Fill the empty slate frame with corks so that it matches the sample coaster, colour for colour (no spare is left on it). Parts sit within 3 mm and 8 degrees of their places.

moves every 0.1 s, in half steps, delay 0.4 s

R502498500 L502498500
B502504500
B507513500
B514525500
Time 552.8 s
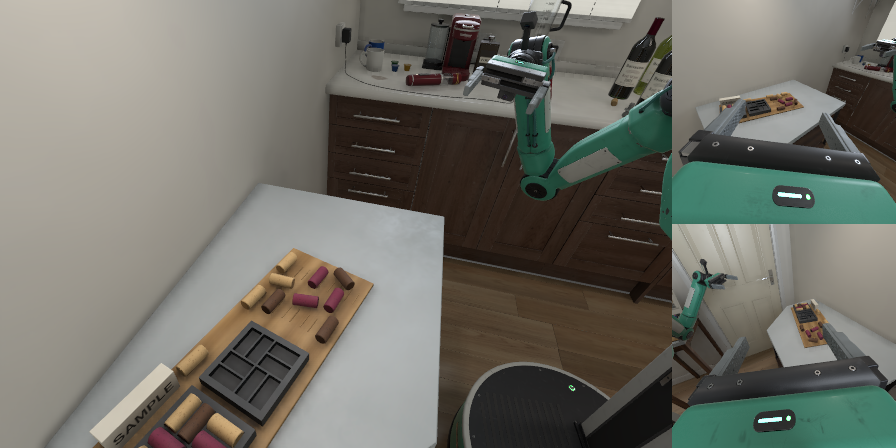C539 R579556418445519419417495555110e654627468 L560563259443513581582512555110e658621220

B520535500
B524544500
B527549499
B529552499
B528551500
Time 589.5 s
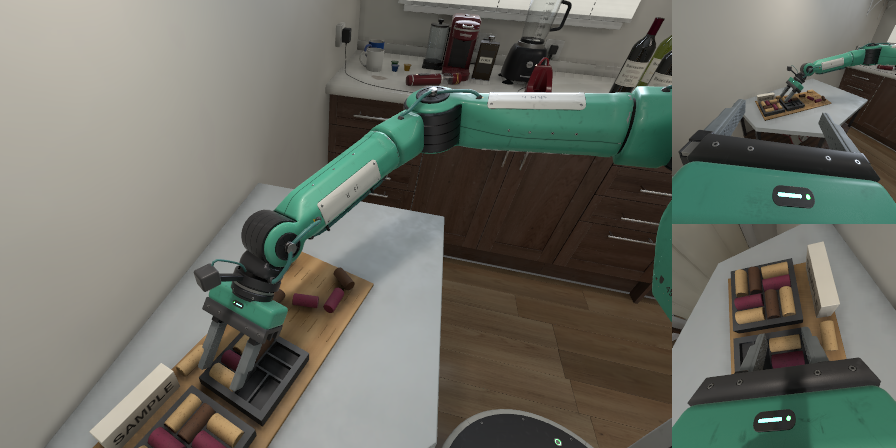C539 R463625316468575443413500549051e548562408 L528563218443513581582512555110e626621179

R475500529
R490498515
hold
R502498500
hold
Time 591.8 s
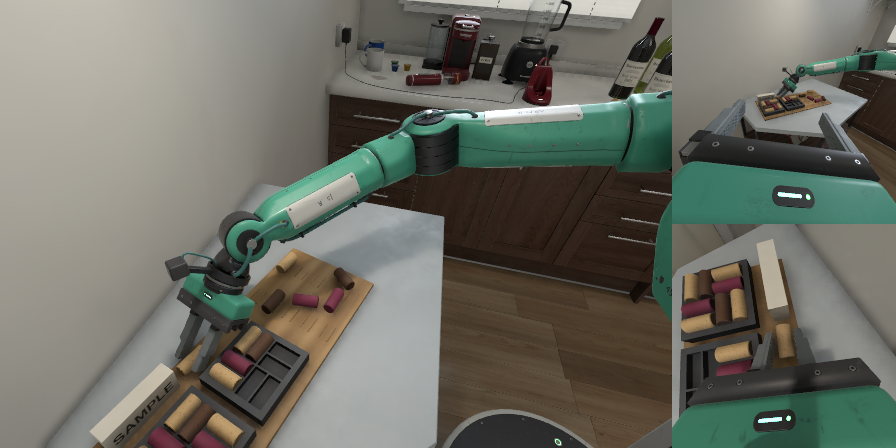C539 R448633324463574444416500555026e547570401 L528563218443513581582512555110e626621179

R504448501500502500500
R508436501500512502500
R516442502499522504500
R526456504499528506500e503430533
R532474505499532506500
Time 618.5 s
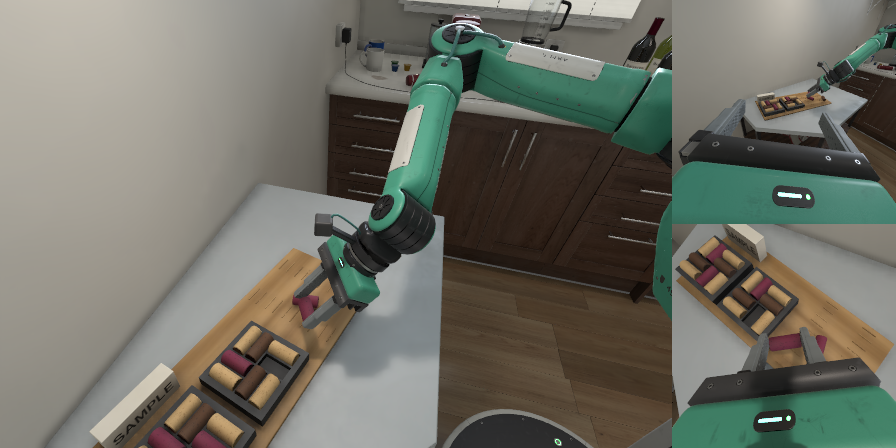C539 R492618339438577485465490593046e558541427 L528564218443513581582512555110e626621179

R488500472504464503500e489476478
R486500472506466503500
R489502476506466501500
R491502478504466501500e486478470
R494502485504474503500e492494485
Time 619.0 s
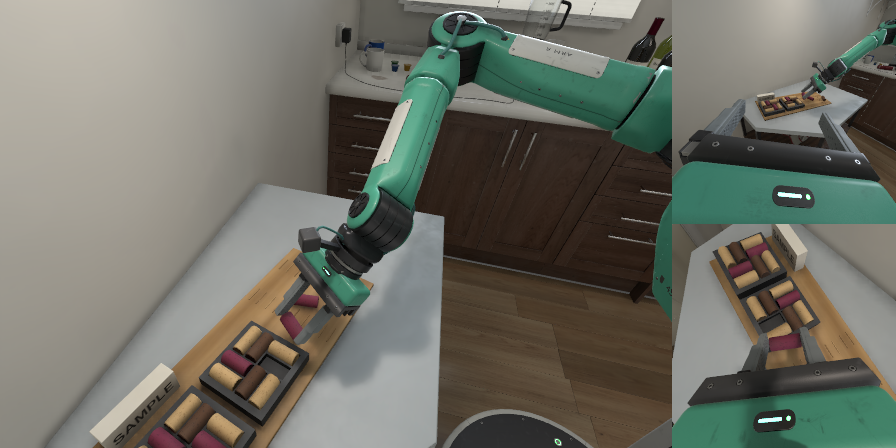C539 R487618330445576467434484573046e555534422 L528564218443513581582512555110e626621179

R497500493502482502500e495500491
R500500498
hold
hold
R504498501
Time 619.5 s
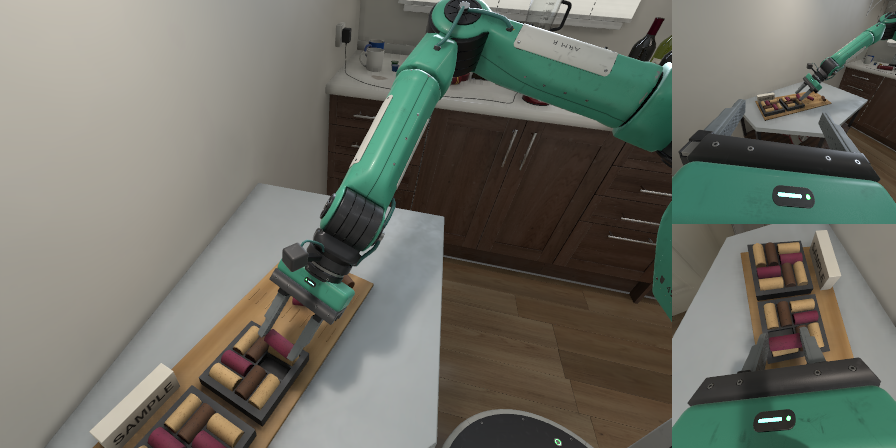C539 R484619324454577455416480550046e552530416 L528564218443513581582512555110e626621179

hold
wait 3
R497512491
R493524481
R495524483
R499520492
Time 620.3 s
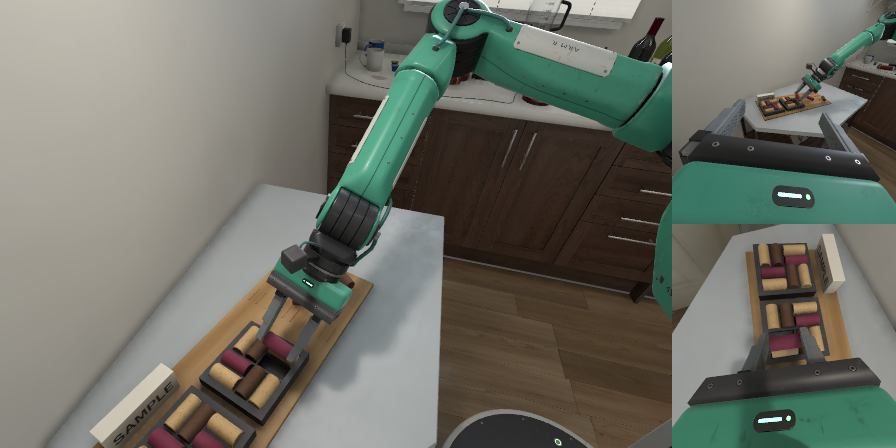C539 R484619324456577454415480548046e552530416 L528563218443513581582512555110e626621179

R502512498498498498500
R506508501497498495500
R504504501495500491500
R502504502494502489500
R500504502492500489500e501526508
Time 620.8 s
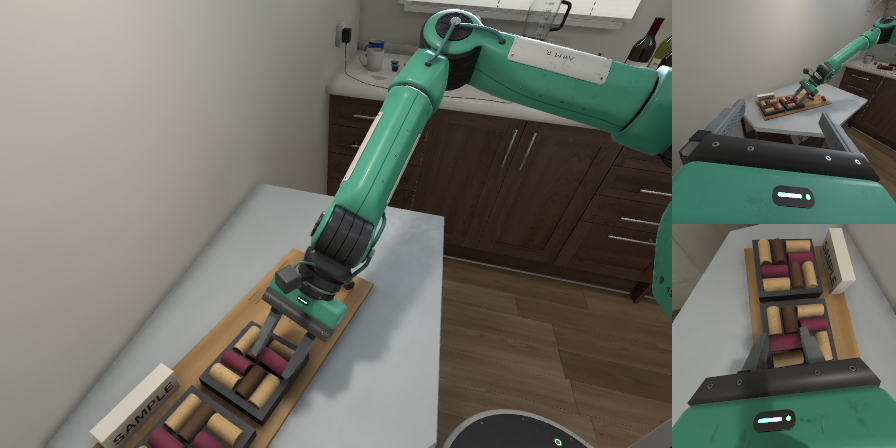C539 R482625320457577454414481548046e550535413 L528563218443513581582512555110e626621179

R502502502494500489500
R502500502497500493500
hold
hold
R502498502498500500510
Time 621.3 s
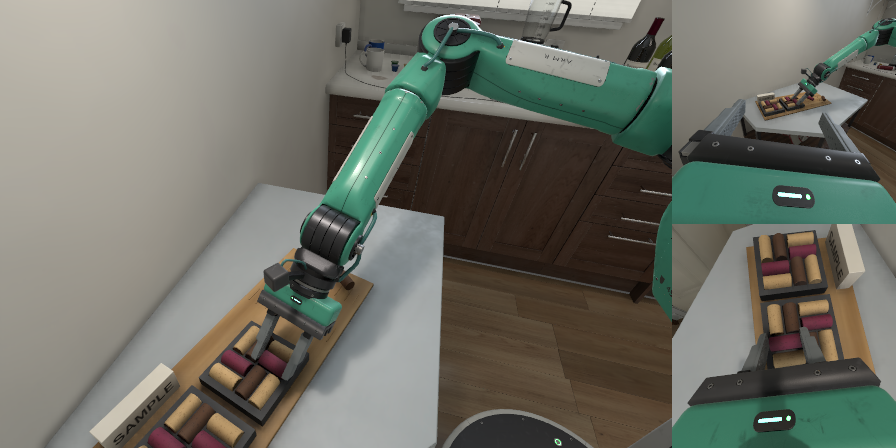C539 R482627320463578450413491549046e550536413 L528564218443513581582512555110e626621179

R504498503498500500505
hold
R502498502
R502496500
R502484500
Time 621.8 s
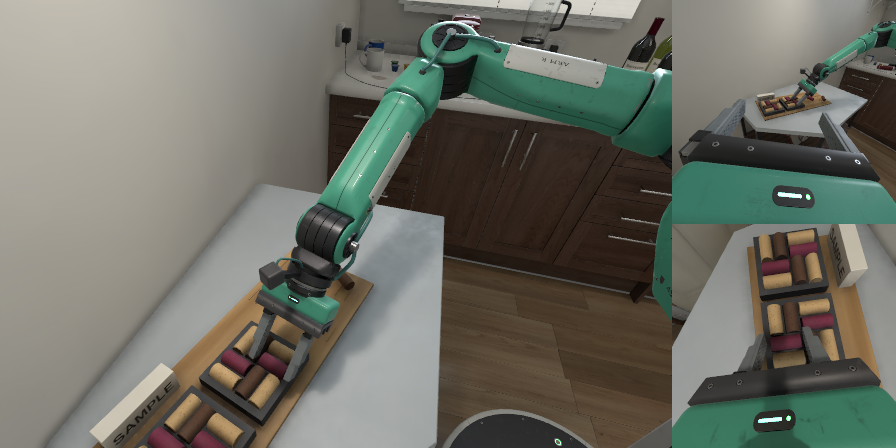C539 R482627320465578448413493549055e550539414 L528563218443513581582512555110e626621179

R504472503500502500500
R509466509500510500500
R516464515498522500529
R521454521496530499500
R528446527496534499500
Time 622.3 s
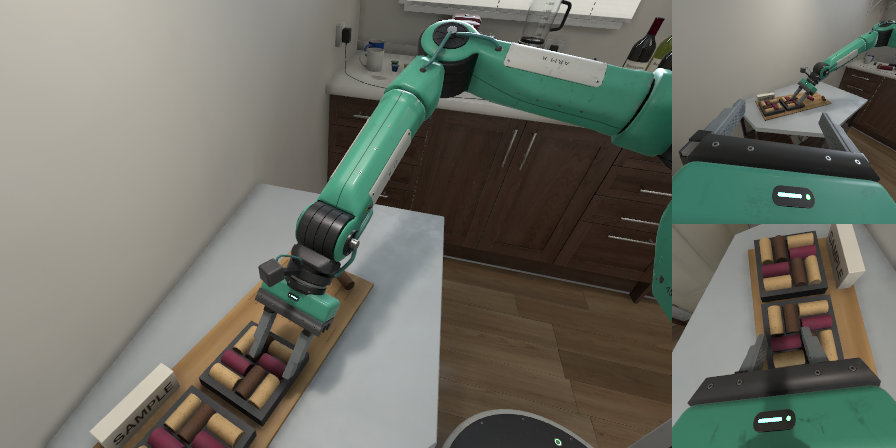C539 R482624321465578449413493550051e551537415 L528564218443513581582512555110e626621179

R532442529494538499500
R530442529494538497500
R524446526494538497500
R521454521496536499500
R518468515496528499500
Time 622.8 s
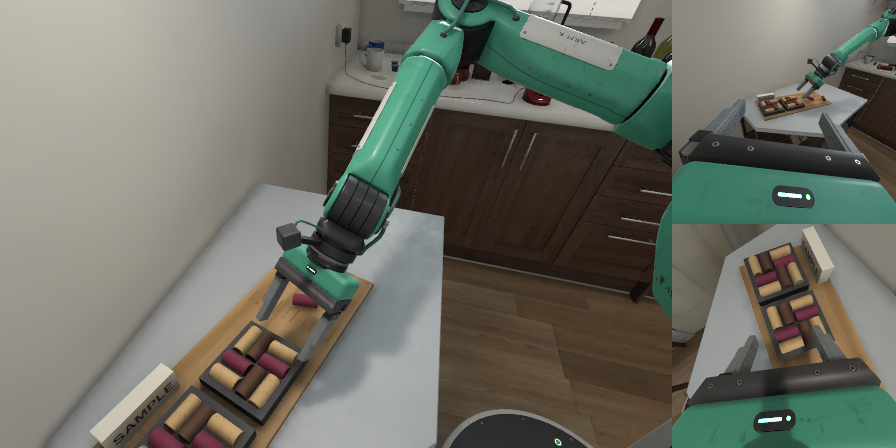C539 R488611326452577458430496572080e556525420 L528564218444513582582512555110e626621179

R513478510496518499500
R507490507498508500500
R503496505500502500500
hold
R502498500
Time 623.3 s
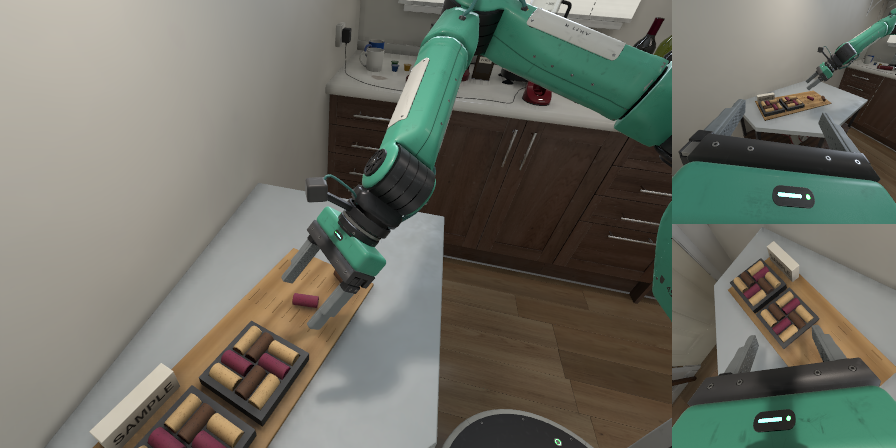C539 R493601331443576470454500589080e560523426 L528564218443513581582512555110e626621179

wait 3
R504500501
hold
hold
R502498500
hold
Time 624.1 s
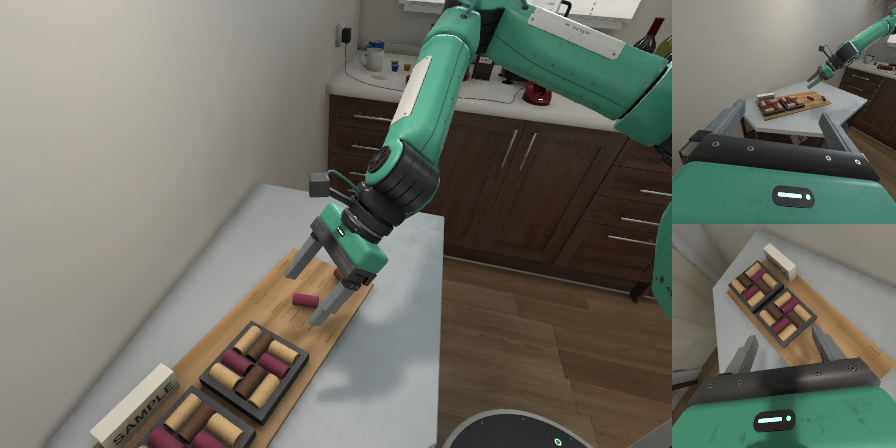C539 R493600332443576471455500589080e560523426 L528563218443513581582512555110e626621179

hold
hold
hold
hold
hold
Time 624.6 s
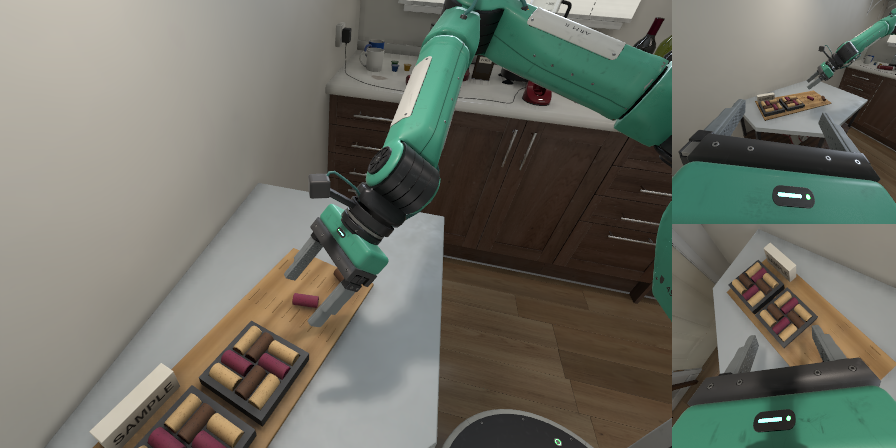C539 R493600331443576471454500589080e560523426 L528564218443513581582512555110e626621179

hold
hold
hold
hold
hold
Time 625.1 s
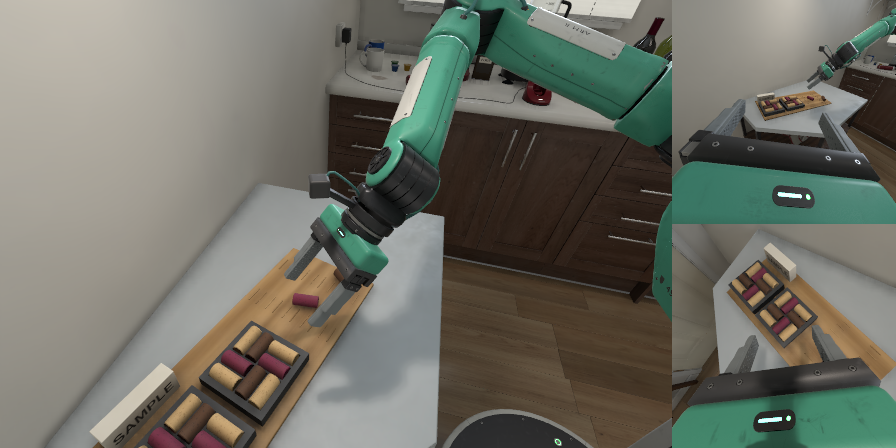C539 R493600331443576471454500589080e560523426 L528563218443513581582512555110e626621179

done
